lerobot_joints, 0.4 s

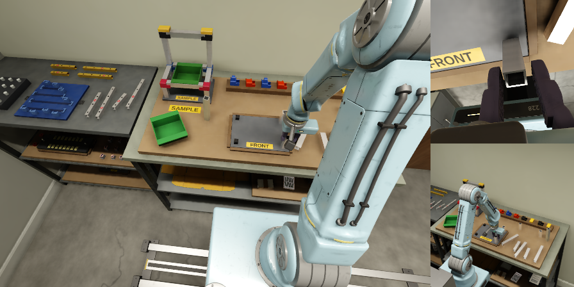R joints -2 22 -5 132 -3 31 -15, 426 -11 93, 0 1 -100, 0 -100 -1, 28. Torso joints 534. Base. Camera 10 192 658, 54 6 -84, 10 -99 0
{"j1.pos": -2.1, "j2.pos": 22.0, "j3.pos": -4.9, "j4.pos": 131.5, "j5.pos": -2.7, "j6.pos": 30.9, "j7.pos": -14.8, "grip.pos": 39, "t1.pos": 534.2, "forward.pos": 0.0, "left.pos": 0.0, "turn_left.pos": 0.0}

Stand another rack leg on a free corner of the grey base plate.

{"j1.pos": 0.0, "j2.pos": 19.7, "j3.pos": -7.4, "j4.pos": 125.1, "j5.pos": -5.6, "j6.pos": 41.3, "j7.pos": -25.4, "grip.pos": 39, "t1.pos": 533.9, "forward.pos": 0.0, "left.pos": -0.2, "turn_left.pos": 0.0}
